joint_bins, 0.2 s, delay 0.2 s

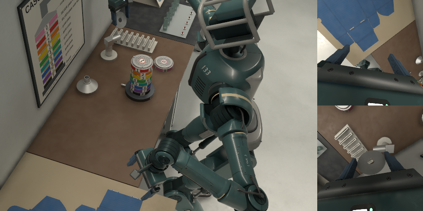R joints 110 65 -110 73 -77 95 -134, 474 -471 956, -9 7 -99, 62 78 0, 78. L joints 121 106 -96 123 -86 93 -132, 335 447 1014, 36 -8 -93, 45 -86 25, 110. Torso joints 337. Base. Camera 344 1127 2141, -4 -67 -74, -100 -3 9

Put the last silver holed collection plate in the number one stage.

125 127 132 126 149 138 149 168 128 128 128 128 128 128 128 255 128 128 128 128
